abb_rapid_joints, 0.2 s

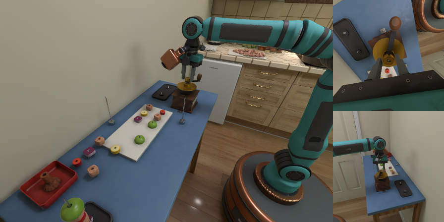R joints 0 4 86 0 90 -74, 701 1 168, 0 -1 -100, -96 26 0, 37. Camera 572 711 475, 25 -77 -59, -94 -33 3
MoveAbsJ [-0.2,4.2,85.8,-0.3,89.8,-74.5], vmax, fine, tool0;
g_MoveTo 36.9;

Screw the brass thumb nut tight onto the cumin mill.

MoveAbsJ [0.0,4.2,85.8,0.1,89.9,-110.7], vmax, fine, tool0;
